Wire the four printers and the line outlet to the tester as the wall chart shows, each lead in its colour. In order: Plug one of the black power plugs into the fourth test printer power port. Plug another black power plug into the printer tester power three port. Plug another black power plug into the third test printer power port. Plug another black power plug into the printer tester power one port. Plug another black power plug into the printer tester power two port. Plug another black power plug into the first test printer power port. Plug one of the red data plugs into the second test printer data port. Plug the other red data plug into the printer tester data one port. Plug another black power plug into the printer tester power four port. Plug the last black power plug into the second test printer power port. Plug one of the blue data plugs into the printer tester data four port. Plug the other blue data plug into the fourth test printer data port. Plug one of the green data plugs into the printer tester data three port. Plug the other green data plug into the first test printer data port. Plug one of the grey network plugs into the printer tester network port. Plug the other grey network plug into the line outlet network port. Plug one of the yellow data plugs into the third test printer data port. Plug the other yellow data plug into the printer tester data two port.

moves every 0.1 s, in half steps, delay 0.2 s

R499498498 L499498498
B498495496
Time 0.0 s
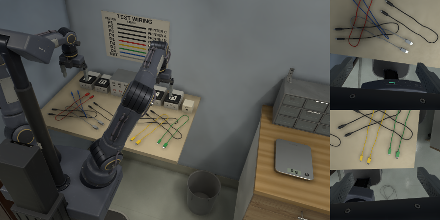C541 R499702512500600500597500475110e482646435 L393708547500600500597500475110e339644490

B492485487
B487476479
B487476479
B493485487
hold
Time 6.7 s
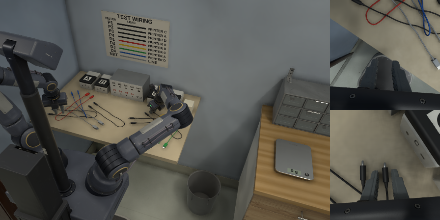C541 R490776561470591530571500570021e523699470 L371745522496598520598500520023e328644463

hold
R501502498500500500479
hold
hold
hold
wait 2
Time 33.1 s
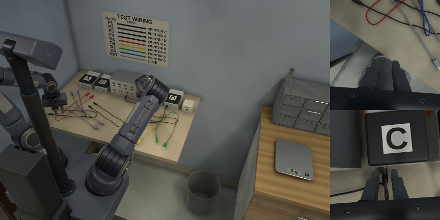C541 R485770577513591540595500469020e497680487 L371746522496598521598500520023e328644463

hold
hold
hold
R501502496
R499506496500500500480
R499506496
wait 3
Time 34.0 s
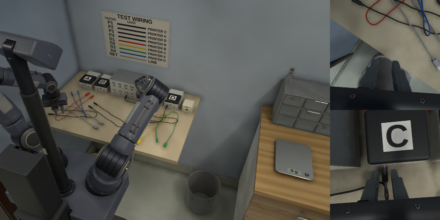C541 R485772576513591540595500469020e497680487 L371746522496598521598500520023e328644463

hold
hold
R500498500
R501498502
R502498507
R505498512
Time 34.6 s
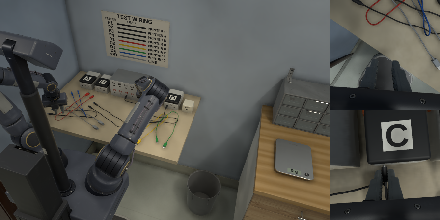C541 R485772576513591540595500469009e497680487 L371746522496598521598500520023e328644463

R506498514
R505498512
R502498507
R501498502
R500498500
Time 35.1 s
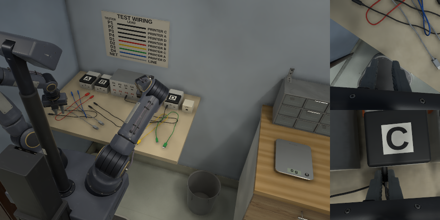C541 R485772577513592538595500469009e497682488 L371746522496598521598500520023e329644463

R499498498
hold
hold
R499498498501500498512
hold
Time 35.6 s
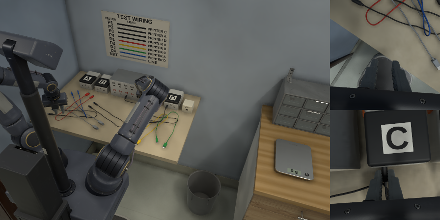C541 R485772577513591540595500469009e496681487 L371746522496598521598500520023e329644463

hold
hold
hold
hold
R499490496
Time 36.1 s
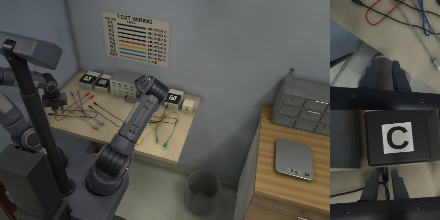C541 R485771577514591540595499469021e496680487 L371746522496598521598500520023e328644463

R495476488
R478462488
R454456494
R429462508500500500504
R411476521e457504528
R403488530
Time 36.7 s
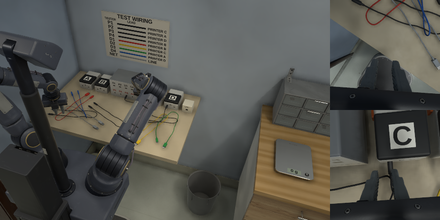C541 R480765575514591540595500469021e494676485 L371746522496598521598500520023e328644463

R406492532
R417492529
R432496523
R448496517
R459496514
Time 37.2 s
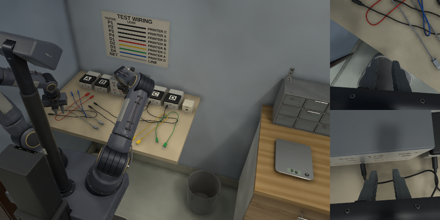C541 R456761583514591540595499469025e480678494 L371746522496598521598500520023e328644463

R473496507
hold
hold
hold
R501498498
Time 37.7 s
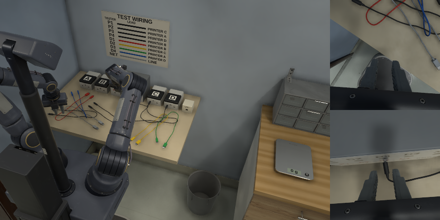C541 R447761586514591540595499468025e473680497 L371746522496598521598500520023e328644463

hold
R502500499
R502500499
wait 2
R501512502
R503528505
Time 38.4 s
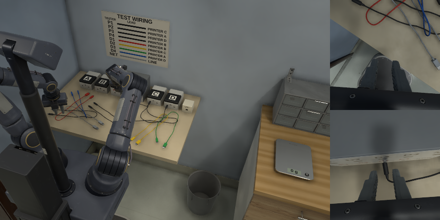C541 R447761586514591540595499469025e473680498 L371746522496598521598500520023e328644463

R504536507
R504536507
R503528505e506522508
R500520500
R501508498
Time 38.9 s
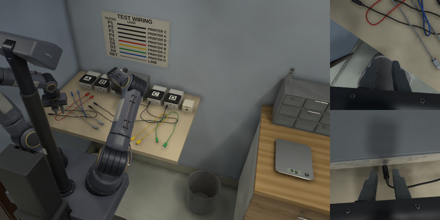C541 R448768588514591540595499469025e472685500 L371746522496598521598500520023e328644463

hold
hold
R502498499501500502474
hold
R501498498500500500500
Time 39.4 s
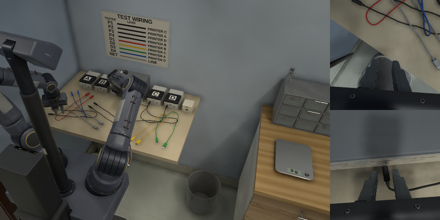C541 R448771589514591540595500469025e473687501 L371746522496598521598500520023e328644463

hold
hold
hold
hold
R502498501
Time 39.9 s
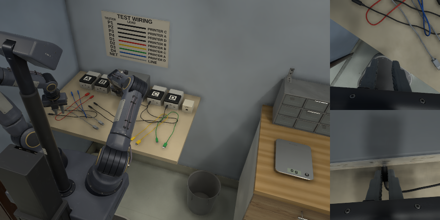C541 R448771589513591540595500469010e473687501 L371746522496598521598500520023e328644463

R503498505
R504498509
R505498512
R505498512
hold
R504500507
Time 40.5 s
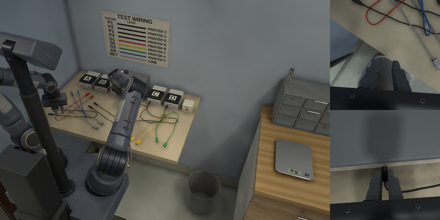C541 R448771589513591539595500468009e473688501 L371746522496598521598500520023e328644463

R503500503
R502498501
R501498498
hold
hold
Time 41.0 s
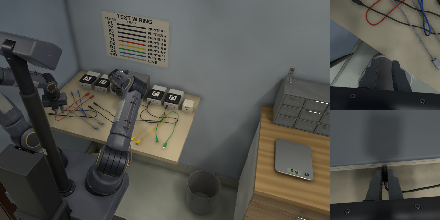C541 R448771589513591539595500469009e473687501 L371746522496598521598500520023e329644463

R501498498500500500512
hold
hold
hold
hold
hold
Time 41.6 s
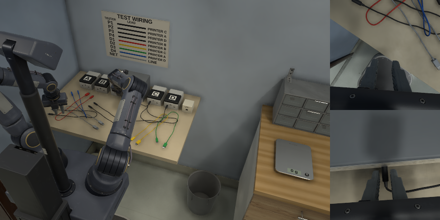C541 R448771589513591540595500469018e473687501 L371746522496598521598500520023e328644463

R501496496
R501484490
R499470479502496501500
R502462463502484501500
R508462448500470500500
R512470439500450500500
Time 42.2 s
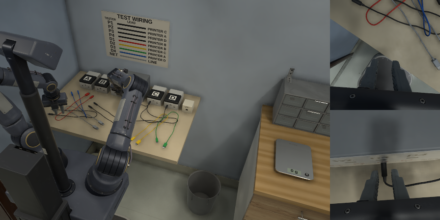C541 R448767587513591540595500470021e474684499 L371746522496598521598500520023e328644463

R514482440500434500500
R515490444500426500500e593506455
R515494446500424500500e592524459
R516498448499424502500e585536463
R514498450498426501500e575544469
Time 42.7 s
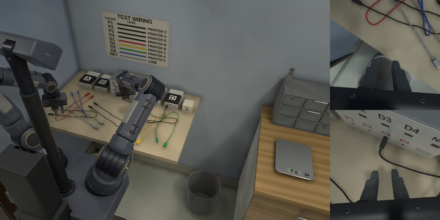C541 R451761573493590542598500518021e492677487 L371746522496598521598500520023e328644463

R514500448500424500500e569550473
R514500450500428500500e556550478
R517502446500426500500
R517502446500426500500
R516504448500432500500
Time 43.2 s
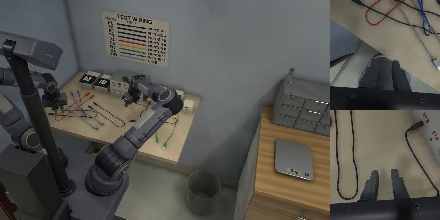C541 R455761558466591525559500581021e512687478 L371746522496598521598500520023e328645463

R516506450500440500500
R515510452498448499500
R514512456498456499500
R511516468500472500500e514524495
R509518475500484500500
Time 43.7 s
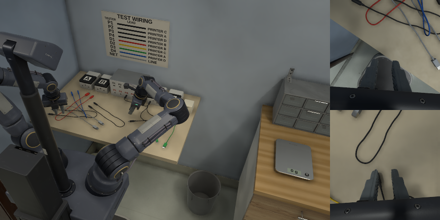C541 R460763544458591502505500600021e519696474 L371746522496598521598500520023e328645462

R504514486500492500500
hold
hold
R501498498500500500500
hold
R501500498
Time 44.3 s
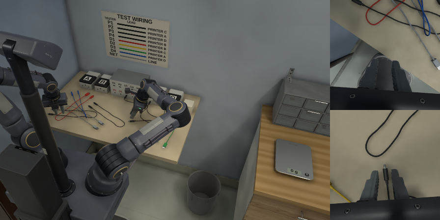C541 R461766540458591497493500600021e522700473 L371746522496598521598500520023e328644463

R501514498500496500500
R501530498500492500500
R500540500500492500500
R498538499500494500500
R499528498
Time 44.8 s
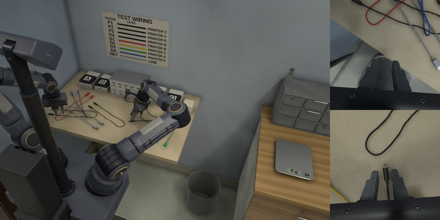C541 R462769540458591496490500600021e522702474 L371746522496598521598500520023e328644463

R501520498
R501510498
hold
R499502498500500500479
hold
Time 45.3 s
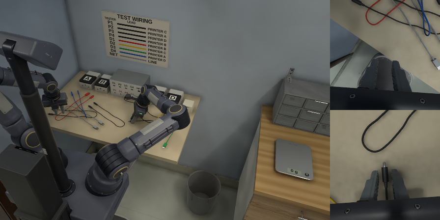C541 R462776540458590495488500599021e522706476 L371746522496598521598500520023e328644463

hold
hold
R499502498
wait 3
R499486498
R496468499500504500500
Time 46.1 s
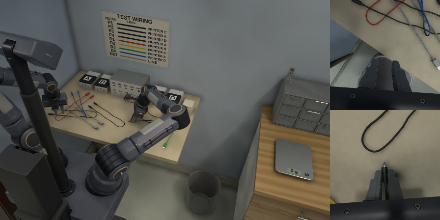C541 R462776540458590495488500599009e522706476 L371746522496598521598500520023e329644463

R489446509500516500500
R482434520500532500500e491460494
R472432536500552500500e484452498
R460440549500566500500e471446507
R453456558500572500500e460444516
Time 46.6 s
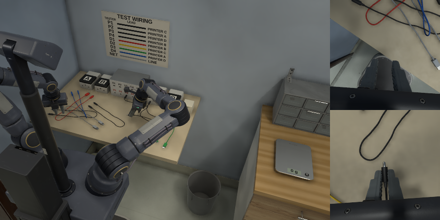C541 R459765544458591502505500600009e521699474 L371746522496598521598500520023e328644463

R453474558500572500500e454452525
R453486560502572501500
R456494556502572501500
R456496556500574500500
R456496556500574500500
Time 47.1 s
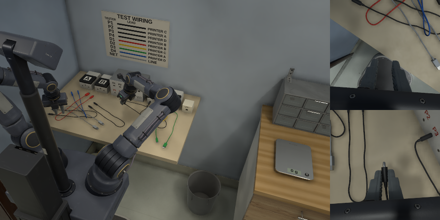C541 R448757558466591525561500580009e510685479 L371746522496598521598500520023e328644463

R458498557501574498500e403472544
R458500555501572498500e399484545
R453506558500574500500e389500551
R453514560502570499500e388518552
R459530551502562499500
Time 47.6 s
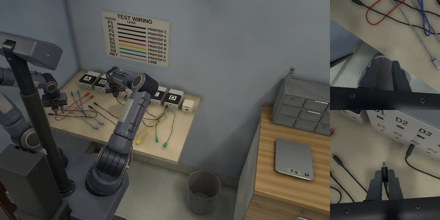C541 R436757574490591540597500523009e485676490 L371746522496598521598500520023e328645463

R466544542500552500500
R483546533500534500500
R493544525500518500500
R501532519
R503522511
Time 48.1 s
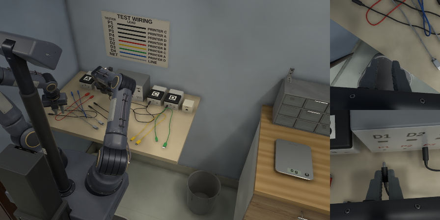C541 R426766588512591540596500471009e460685502 L371746522496598521598500520023e329644463

R505510504502500501500
hold
R501498498
hold
R502498501
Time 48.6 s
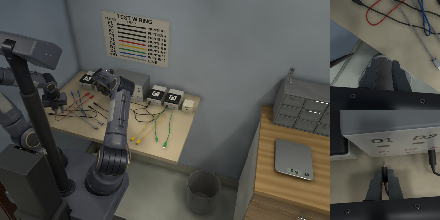C541 R426771590513591540595500469009e458690505 L371746522496598521598500520023e328644463

R509498506
R513500512
R511500513
R507498512502500499500
R506498510
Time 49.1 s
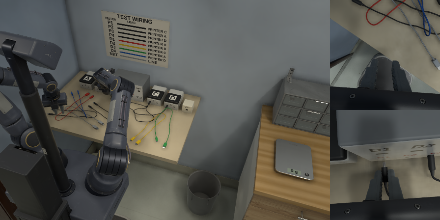C541 R428771593513591540595500469009e458691505 L371746522496598521598500520023e328644463

R506498514
R508498517
R507498519
R507498519
R506498516
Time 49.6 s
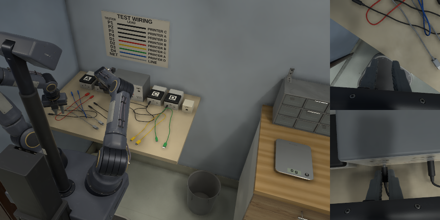C541 R429771595513591539595500469009e457694506 L371746522496598521598500520023e329644463

R504498509
R503498503
R502498501
R501498498502500501500
hold
